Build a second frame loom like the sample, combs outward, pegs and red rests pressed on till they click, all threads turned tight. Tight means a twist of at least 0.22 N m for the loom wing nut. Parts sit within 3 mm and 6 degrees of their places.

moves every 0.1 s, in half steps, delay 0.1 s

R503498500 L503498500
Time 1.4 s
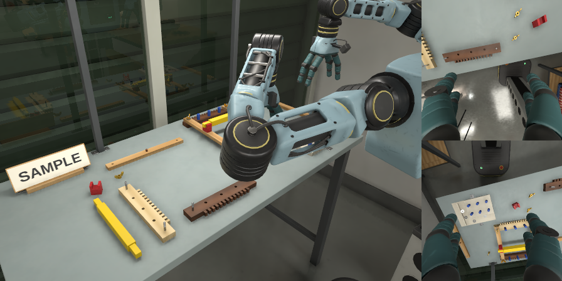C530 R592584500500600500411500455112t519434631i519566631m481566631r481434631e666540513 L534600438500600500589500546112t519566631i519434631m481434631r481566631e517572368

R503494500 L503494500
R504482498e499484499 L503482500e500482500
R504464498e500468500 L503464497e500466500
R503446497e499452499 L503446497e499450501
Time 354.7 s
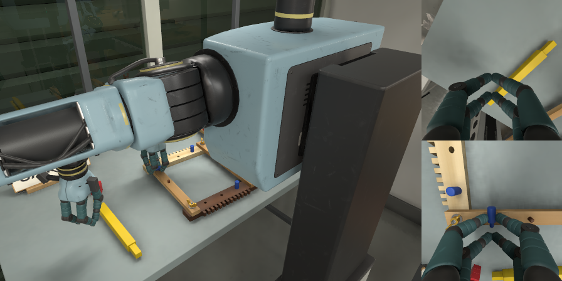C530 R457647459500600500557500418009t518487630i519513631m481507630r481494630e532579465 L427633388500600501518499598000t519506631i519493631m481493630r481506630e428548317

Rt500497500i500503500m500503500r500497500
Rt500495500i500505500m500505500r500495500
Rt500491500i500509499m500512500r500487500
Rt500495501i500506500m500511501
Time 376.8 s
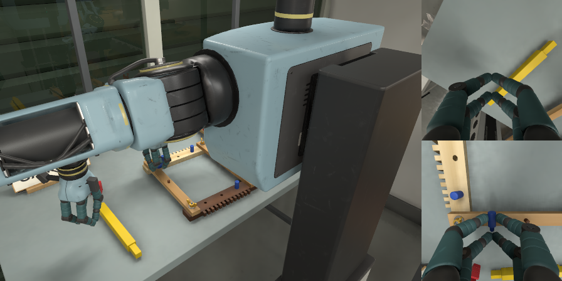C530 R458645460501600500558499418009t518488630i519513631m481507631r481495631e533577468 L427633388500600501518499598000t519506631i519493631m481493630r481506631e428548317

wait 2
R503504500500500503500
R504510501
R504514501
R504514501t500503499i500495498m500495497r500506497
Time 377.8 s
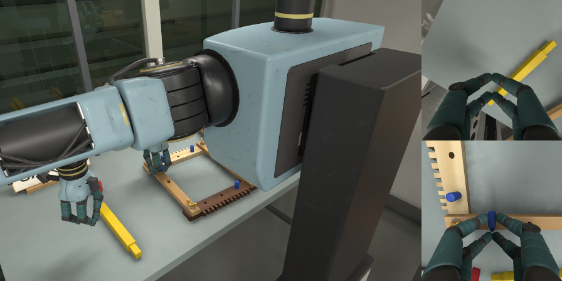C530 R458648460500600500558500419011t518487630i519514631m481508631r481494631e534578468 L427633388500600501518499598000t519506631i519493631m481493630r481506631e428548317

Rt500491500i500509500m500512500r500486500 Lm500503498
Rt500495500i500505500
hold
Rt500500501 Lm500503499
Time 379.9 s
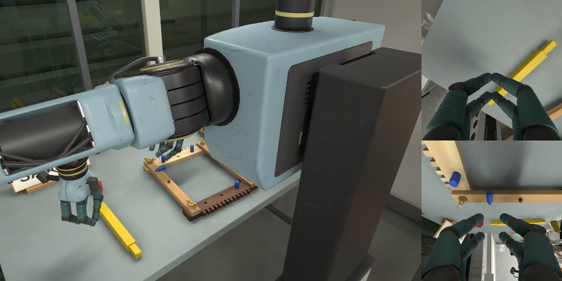C530 R462633462445574460558500419026t518479631i519521631m481521631r481479631e567588478 L427633388500600501518499598000t519506631i519493631m481493630r481506630e428547317

R510508507467502551500 Lm500504499
R509512505471502544500
R506518503480502531500
R504522501
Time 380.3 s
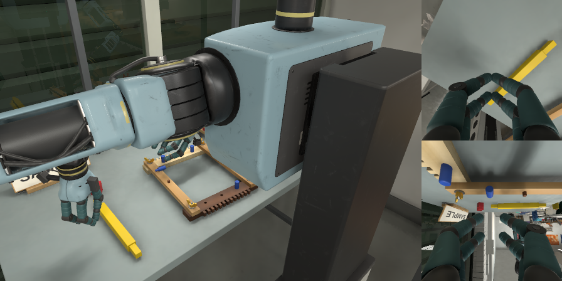C530 R463634463427545449558500418026t518479631i519521631m481521631r481479631e576596471 L427633388500600501518499598000t519506631i519493631m481493631r481506630e428547317

R503516500
hold
hold
hold
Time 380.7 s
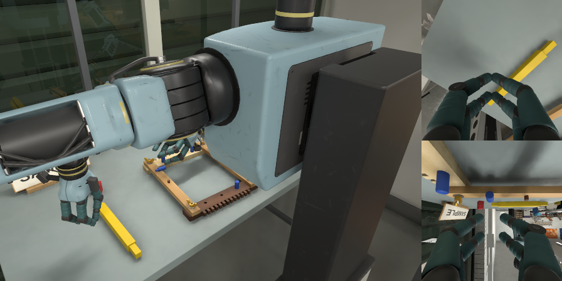C530 R463636463426542448557501418026t518479631i519521631m481521631r481479631e575597469 L427633388500600501518499598000t519506631i519493631m481493631r481506631e428547317

R501510501
R501520501
R501532501
R501536501 Lm500503498
R501538501
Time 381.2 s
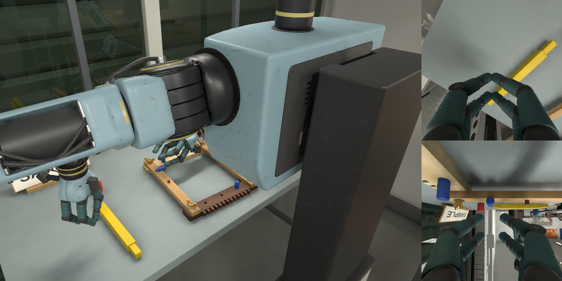C530 R463639463426542448557501418026t518479631i519521631m481521631r481479631e574598468 L427633388500600501518499598000t519506631i519493631m481493631r481506631e428547317

R504534501
R504522498
hold
hold
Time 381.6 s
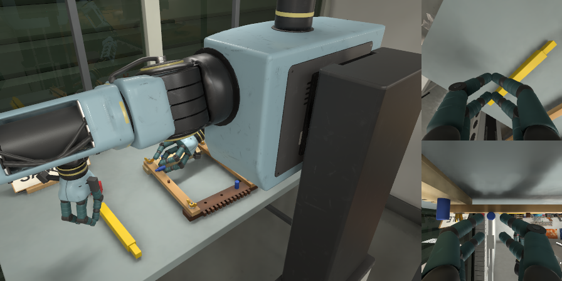C530 R463645463426542448557501418026t518479631i519521631m481521631r481479631e572599466 L427633388500600501518499598000t519506631i519493631m481493630r481506630e428547317

R503500500t500506500i500496500m500496500r500505500
hold
Rt500506500i500496500m500496500r500505500
Rt500506500i500496500m500496500r500505500
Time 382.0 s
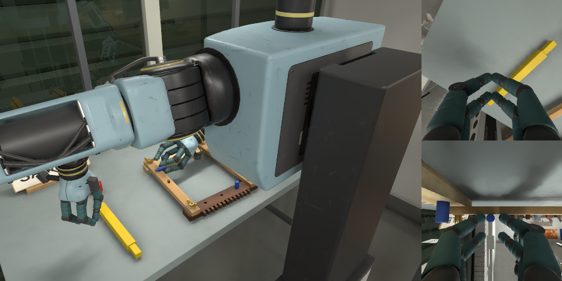C530 R463645463426542448557501418019t518484631i519519631m481518631r481482631e572599466 L427633388500600501518499598000t519506631i519493631m481493630r481506630e428547317

Rt500506500i500496500m500496500r500505500
Rt500506500i500496500m500496500r500505500
Rt500501499i500501500m500496500r500505500
Rt500500499m500496500r500505500
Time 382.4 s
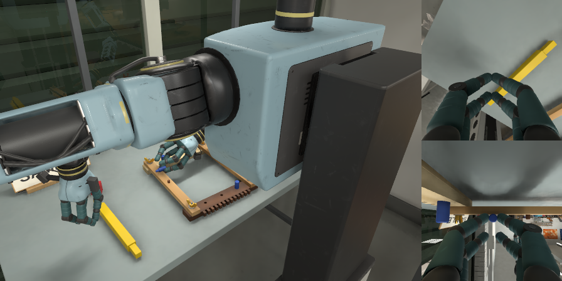C530 R463645463426542448557501418011t518489632i519516631m481514631r481488631e572599466 L427633388500600501518499598000t519506631i519493631m481493630r481506630e428547317

Rm500496500r500505500
Rm500496500r500505500
Rm500496500r500504500
Rm500496500
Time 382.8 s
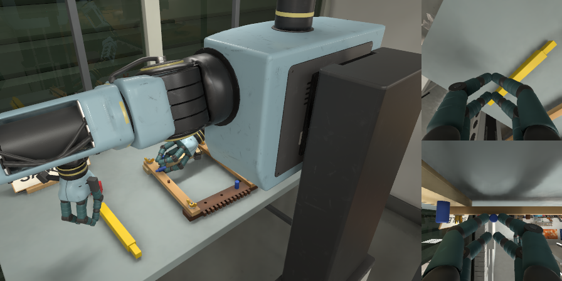C530 R463645463426542448557501418013t518489631i519518631m481509631r481494631e572599466 L427633388500600501518499598000t519506631i519493631m481493630r481506630e428547317

Rm500495500
Rt500503499i500495499m500496498r500505498
Rt500506498i500491497m500493496r500509495
Rt500505498
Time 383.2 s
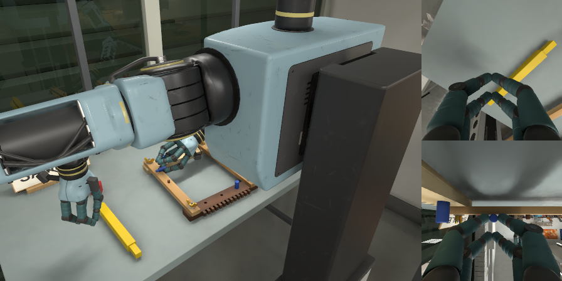C530 R463645463426542448557501418012t518489631i519517631m481507631r481494632e572599466 L427633388500600501518499598000t519506631i519493631m481493630r481506630e428547317

Rt500505498m500493496r500509496
hold
hold
R503488500 Lm500504499
R503474500
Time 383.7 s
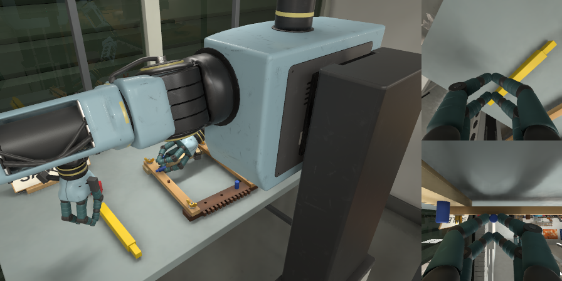C530 R463645463426542448557501418009t518490631i519516631m481507630r481496631e572599466 L427633388500600501518499598000t519506631i519493631m481493630r481506630e428547317

R503448500
R503428500500498500500
R503416503503494497500
R503416506507488493500
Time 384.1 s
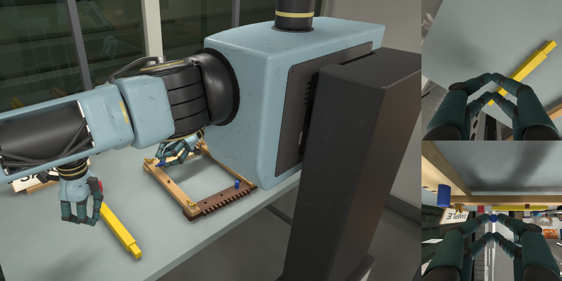C530 R463638463426543448557500418009t518490631i519516631m481508630r481496631e575597469 L427633388500600501518499598000t519506631i519493631m481493630r481506630e428547317

R506440511518476484500
R509466517526464475500
R511486521534456469500
R511494524537452466500
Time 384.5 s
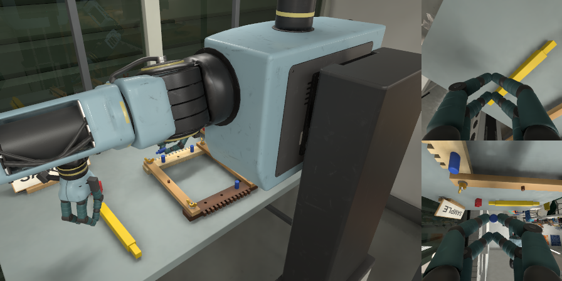C530 R464628465436553444567502425009t518490631i519516631m481508630r481496631e573591476 L427633388500600501518499598000t519506631i519493631m481493630r481506630e428547317

R511496524540452469500 L505498507500496500500
R512494522543452471500 L506498517500490500500
R514494523546452474500 L509498535500480500500
R514496523547452478500 L512498549500472500500
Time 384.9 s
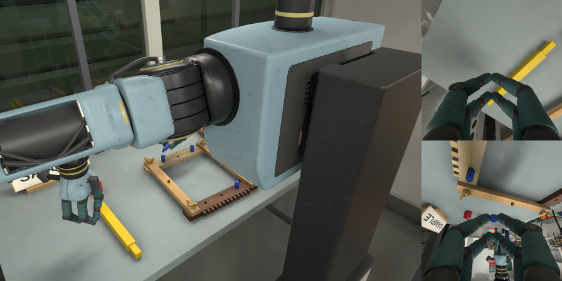C530 R466627469467577446587503451009t518490631i519516631m481508630r481496631e558579482 L428633390500600500515500599000t519506631i519493631m481493630r481506630e426548320

R512496522549450479500 L514498562500466500500e473508559
R512496519547450481500 L516498566501464501500
R515496519550452486500 L514498567501462501500
R516496518551452492500 L516500566500462500500
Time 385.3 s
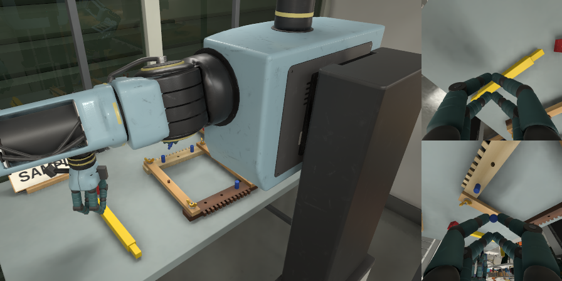C530 R468627474490593464598502478009t518490631i519516631m481508630r481496631e549572483 L429633400500600500495500600000t519506631i519493631m481493630r481506630e422550330

R516496518551452498500 L516498566500462500500
R516498518551452501500 L516498566500462500500
R516498518551452503500 L516498566501462501500m500503498
R518500516551452506500 L514498567501462501500
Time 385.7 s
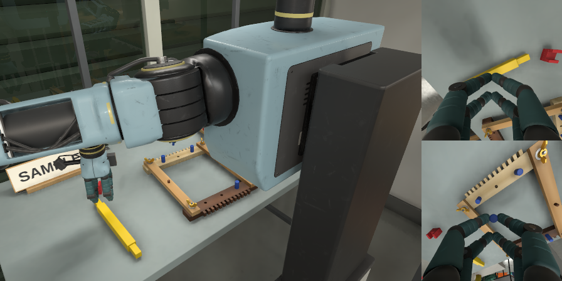C530 R471627477498600492600503507009t518490631i519516631m481508630r481496631e549568485 L431633411500600500473500596000t519506631i519493631m481493630r481506630e420552341

R518498519549452512500e525494514 L516498566501462501500
R519500518547452513500 L516498566500462500500m500503499
R519500520546452518500 L517498567500462500500
R519506518545454516500 L516500566500464500500
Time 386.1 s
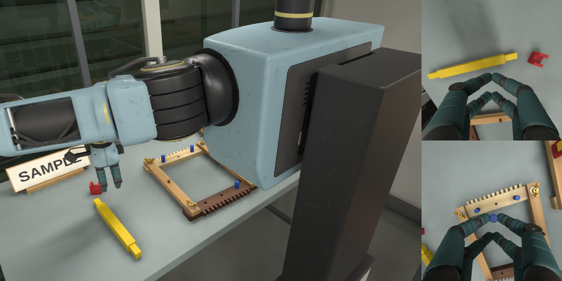C530 R473627481492598516595503533009t518490631i519516631m481508630r481496631e552567487 L433633421500600500454500589000t519506631i519493631m481493630r481506630e419554350

R515530514533464514500 L516500566501464501500
R510558507522476509500 L516498566503464500500
R506580503 L514498564503462500500
R503586500 L511498562500464500500
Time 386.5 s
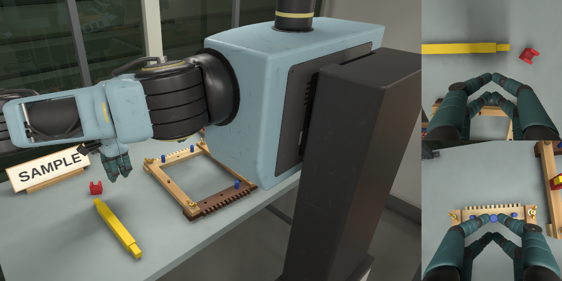C530 R475633484477591534584501554009t518490631i519516631m481508630r481496631e559569488 L436633434500600500434500575000t519506631i519493631m481493630r481506630e421557363

R503570497 L511498550500470500500
R503550497 L509500535501480501500
R504526498 L507500520501488501500
hold
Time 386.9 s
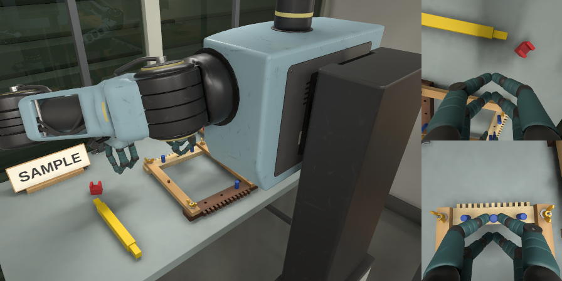C530 R475644484477591535583501555009t518490631i519516631m481508630r481496631e558573486 L437633442500600500423500564000t519506631i519493631m481493630r481506630e422558369

hold
L501498499
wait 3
R500504500 Lm500504498
R499510501
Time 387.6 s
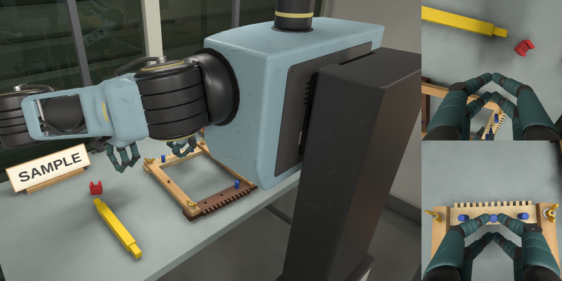C530 R475646484476591535583501555009t518490631i519516631m481508630r481496631e558573486 L437633443500600500421500562000t519506631i519493631m481493630r481506630e423558370

R499514501
R500512500 Lm500504499
R501510499
R501510499
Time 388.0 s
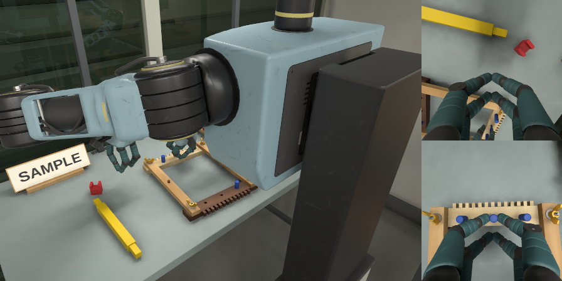C530 R474648485477591535584501555009t518490631i519516631m481508630r481496631e558574486 L437633443500600500421500562000t519506631i519493631m481493630r481506630e423558370

hold
hold
hold
Rt500506498i500489497m500489496r500511495
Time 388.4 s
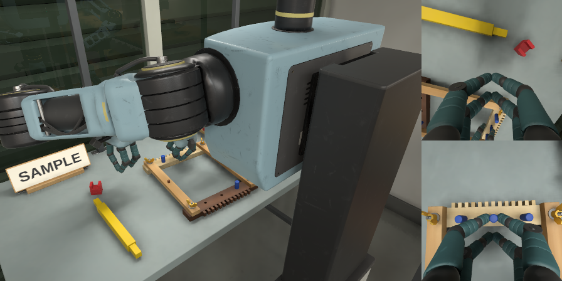C530 R474649485476591535583501555009t519490630i519516631m481508630r481496631e557575485 L437633443500600500421500562000t519506631i519493631m481493631r481506631e423558370

Rt500513494i500480491m500480490r500520489
R501504499t500519490i500470484m500471482r500529480
R501508499m500471481
R503512497
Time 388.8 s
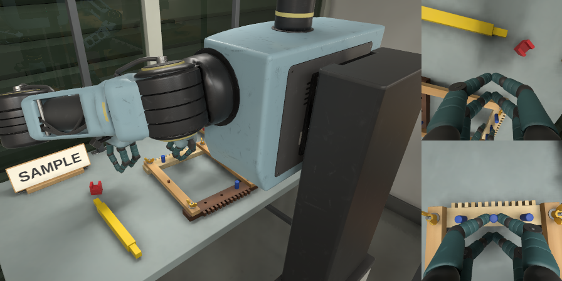C530 R474649485476591535583501555008t519491630i519515630m481507630r481496631e557575485 L437633443500600500421500562000t519506631i519493631m481493631r481506631e423558371

R504514498 Lm500503498
R504518498i500470484
R503518500
R503520500
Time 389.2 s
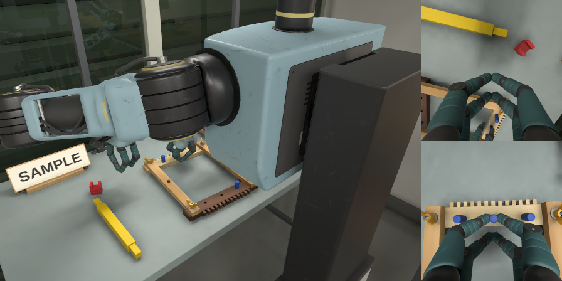C530 R474650485476590535584501555007t519492630i519515630m481506630r481497631e557575485 L437633443500600500421500562000t519506631i519493631m481493630r481506630e423558371

R503520500
R503520500
hold
R504510498
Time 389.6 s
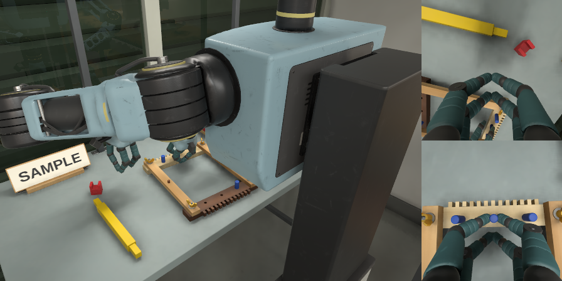C530 R474651485476590536584501555007t519492630i519515630m481506630r481497631e557576484 L437633443500600500421500562000t519506631i519493631m481493630r481506630e423558371

R503506500
R503502500
R503498500
hold
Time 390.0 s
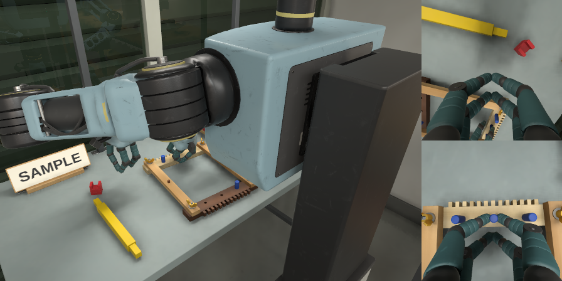C530 R474651485476590535584501555007t519492630i519515630m481506630r481497631e557576484 L437633443500600500421500562000t519506631i519493631m481493630r481506630e423558371

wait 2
Rt500509496i500484493m500485492r500516491
Rt500501500i500501500m500499500r500499500
R504500498t500498500i500502500m500502500r500498500
Rt500496500i500504500m500504500r500496500
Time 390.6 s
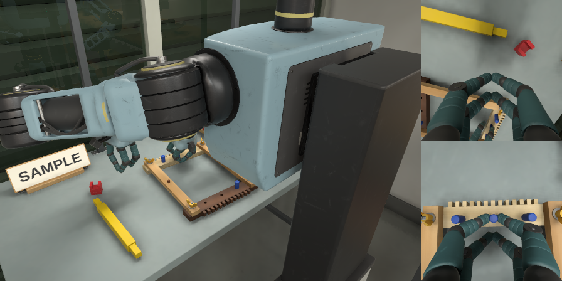C530 R474651485476591535583501555009t519491630i519516630m481507631r481496631e557576485 L437633443500600500421500562000t519506631i519493631m481493630r481506630e423558370

Rt500491500i500508500m500510500r500487500
Rt500490500i500508500m500510500
Rt500494500i500503500r500490500
Rt500498501i500497501
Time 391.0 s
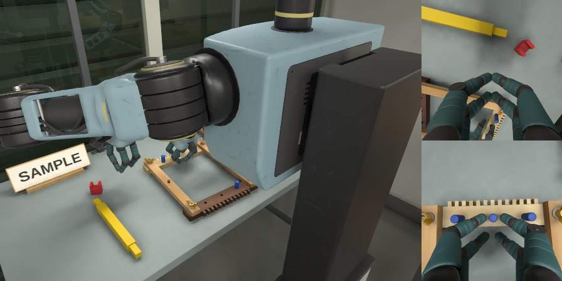C530 R475651485476591535583501555024t519483630i519523631m481515631r481486631e557576485 L437633443500600500421500562000t519506631i519493631m481493630r481506630e423558370

R501494499
R501488499m500501500
R501476499i500498500r500499500
R501466499
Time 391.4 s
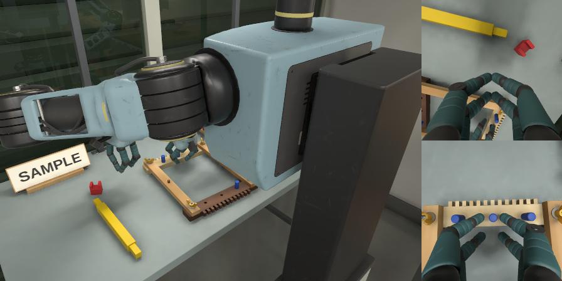C530 R475651485476591535583501555024t519480631i519520631m481519631r481481631e558575485 L437633443500600500421500562000t519506631i519493631m481493630r481506630e423558370

R501456501494500495500
R500450503482500487500
R500448503468500479500
R497450503461500475500
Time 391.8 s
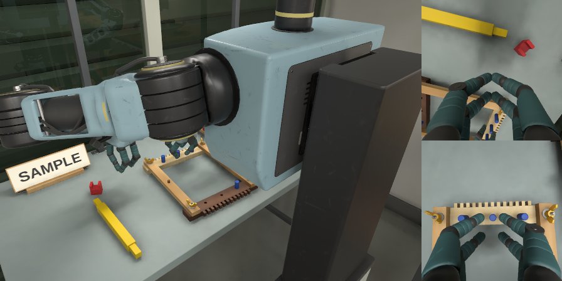C530 R475643485480593530584500555023t519480631i519520631m481519631r481480631e557571487 L437633443500600500421500562000t519506631i519493631m481493630r481506630e423558370

R499456501459500473500
R499462501459500473500
R506472505466500477500i500501500m500501500 L494498495500504500500t500500499i500501499m500501500r500499499
R519482512478504485500 L483498489500508500500t500509501i500492501m500492501r500508501
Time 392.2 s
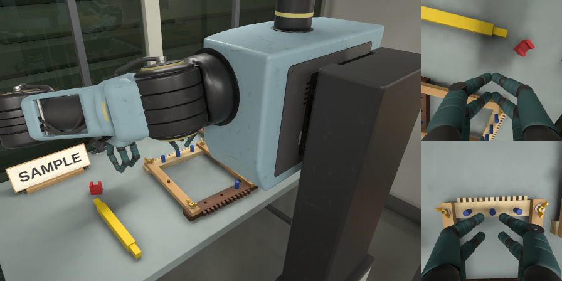C530 R475636485496600506584500555023t519480631i519520631m481519631r481480631e552568487 L437633443500600500421500562000t519506631i519493631m481493630r481506630e423558370

R545492525490510493500 L457498479500518500500t500519501i500481501m500483501r500518501
R575496542499518499500 L426498468500528500500t500520501i500480501m500481501r500520501
R604498558500526500500 L395496455500542500500m500486500
R626496569500534500500 L374496445501556501500t500505500
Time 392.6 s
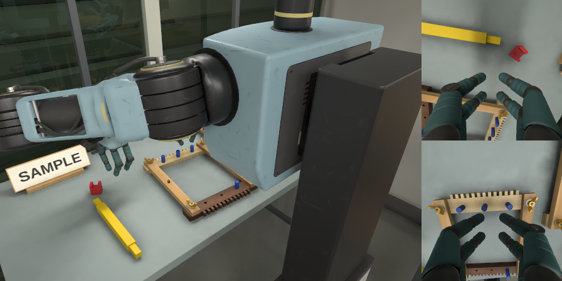C530 R480635488500600500586500551024t519480631i519520631m481520631r481480631e557567489 L431633441500600500427500569027t519522632i519479632m481480631r481520632e422557367

R636496576500544500500 L366496442501560501500i500498499r500502499
R639496579500550500500 L372496445501556501500m500499500
R641496580499556499500 L392496452499546501500e496488478
R639496582500558497500 L422496464499532501500t500499499e498490487
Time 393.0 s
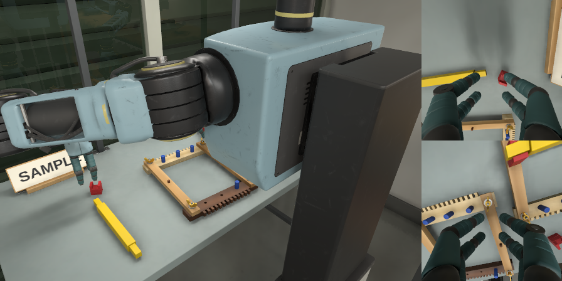C530 R502634501499600500596501530024t519480631i519521631m481520631r481480631e578565493 L409633431501600501453500588039t519528632i519473631m481473631r481527631e420556358

R641496580500558497500 L452498478500520503500m500501500e498490496
R641496580500558497500 L477498490i500501500e500498500
R641496580500556500500
R641496580500552500500
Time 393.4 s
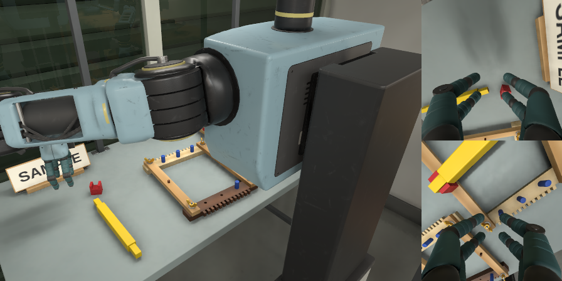C530 R526633515500600500600500496024t519480631i519521631m481520631r481480631e597560491 L398632427500600501467500594037t519526631i519473631m481473631r481526631e419554356

R635496578501544499500 L503500497500500500500
R628496571500536497500
R605496561501528499500 L501500499
R577498543501518499500
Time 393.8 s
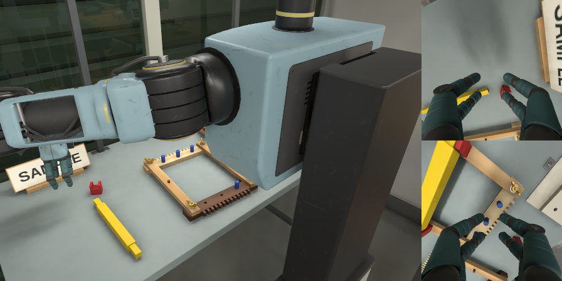C530 R549633529500600500595500468024t519480631i519521631m481520631r481480631e609555487 L398632427500600501467499594037t519526631i519474631m481474631r481526631e419554356

R548498525501510499500
R523498510
R509498502500502500500
hold
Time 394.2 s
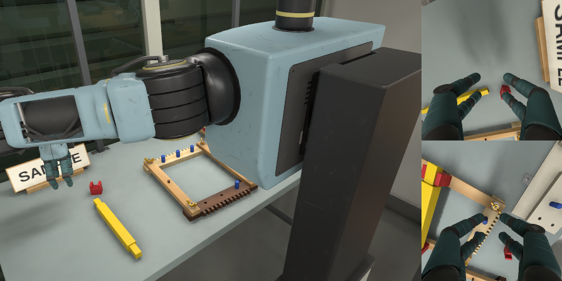C530 R559633535500600500592500460024t519480631i519521631m481520631r481480631e613554486 L398632427500600500467500594036t519526631i519474631m481474631r481526631e419554356

hold
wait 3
R498498496 L500498497
hold
R498498496
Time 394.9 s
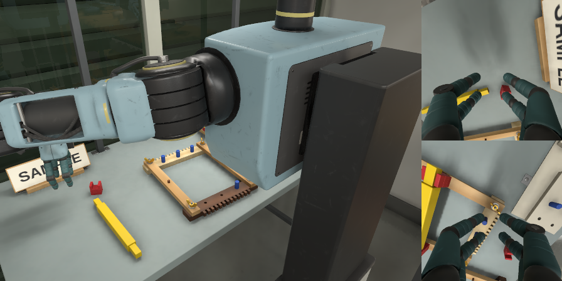C530 R559633535500600500592500460024t519480631i519521631m481520631r481480631e613554485 L398632427500600500467500594036t519526631i519474631m481474631r481526631e419554356

hold
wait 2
B498500495
B492500481
L501498496 B484500462
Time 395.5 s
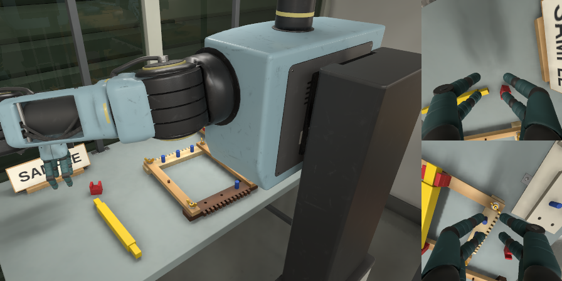C530 R559633535500600500592500460024t519480631i519521631m481520631r481480631e613554485 L398632427500600500467500594036t519526631i519474631m481474631r481526631e419554356

B478500448
B476500445
B479500452
B486500469
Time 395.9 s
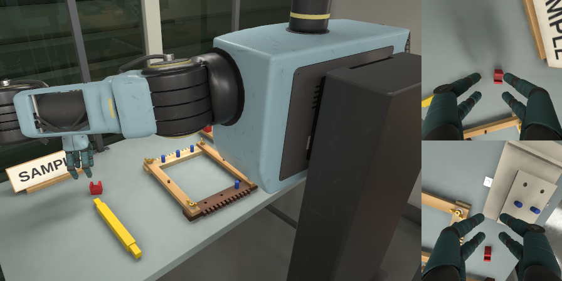C530 R585633525500600500585500448024t519480631i519521631m481520631r481480631e632553469 L411632439500600501480499598036t519526631i519474631m481474631r481526631e423554366

hold
Rt500499500
hold
hold
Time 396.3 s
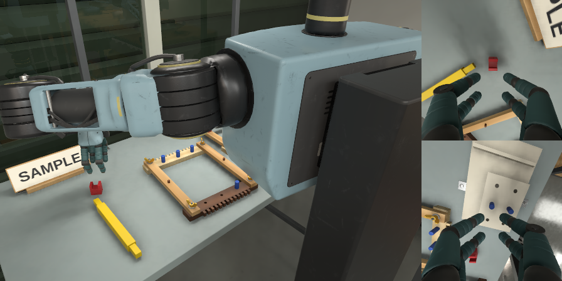C530 R595633520500600500583500444024t519480631i519521631m481520631r481480631e639554461 L416632443500600500485500599036t519526631i519474631m481474631r481526631e425554371

hold
hold
hold
hold
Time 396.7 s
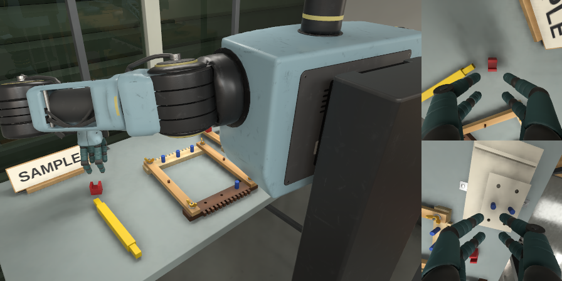C530 R596633520500600500583500444025t519480631i519521631m481520631r481480631e639554461 L417632443500600501485499599036t519526631i519474631m481474631r481526631e425554370

R497498500
hold
hold
hold
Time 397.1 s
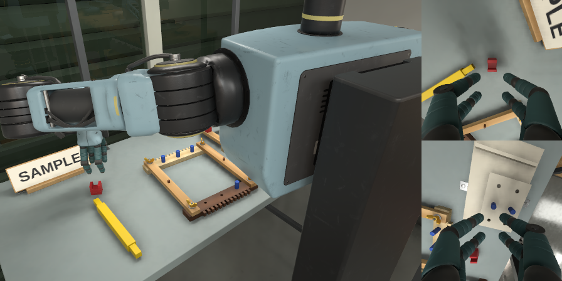C530 R595633520500600500583500444025t519480631i519521631m481520631r481480631e639554461 L416632444500600500485500599036t519526631i519474631m481474631r481526631e425554370

R501514496
R503530497
R504544496
R505544494501502499500
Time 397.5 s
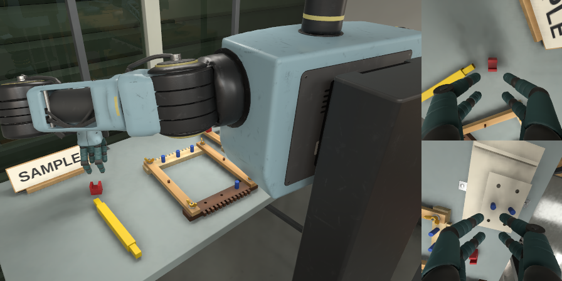C530 R595636520500600500583500444025t519480631i519521631m481520631r481480631e638555462 L416632444500600500485500599036t519526631i519474631m481474631r481526631e425554370

R505532494
hold
hold
hold
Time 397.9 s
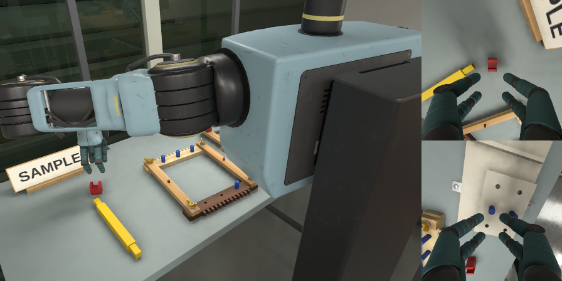C530 R596641519500600500582500443025t519480631i519521631m481520631r481480631e638556462 L416632444500600500485500599036t519526631i519474631m481474631r481526631e425554370

hold
R500506497
R500514497
R501522499
R501528499
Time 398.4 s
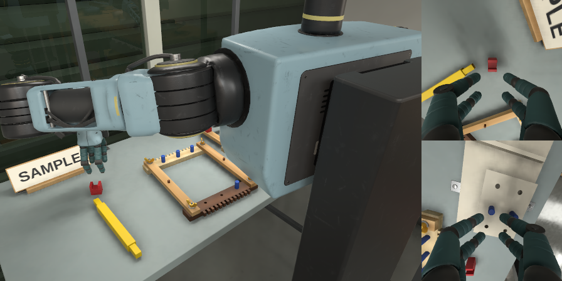C530 R596642519500600500582500443025t519480631i519521631m481520631r481480631e637557462 L416632444500600500485500599036t519526631i519474631m481474631r481526631e425554370

R501530499
R500532497
R500528497
R500522497
